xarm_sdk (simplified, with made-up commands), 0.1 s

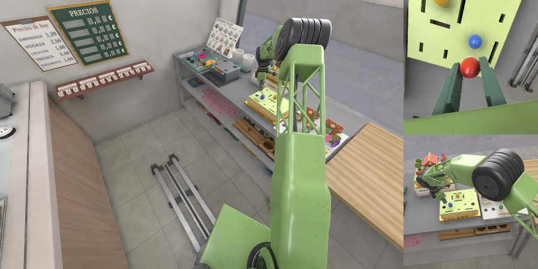R 1020 288 115, 1 -21 -98, -100 -6 1, 28. Camera 6 230 760, 54 29 -79, 47 -88 0
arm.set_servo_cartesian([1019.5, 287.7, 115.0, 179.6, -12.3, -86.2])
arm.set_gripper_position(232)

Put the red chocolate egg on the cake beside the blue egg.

arm.set_servo_cartesian([1027.0, 299.3, 93.1, 179.9, -12.2, -86.2])
arm.set_gripper_position(216)
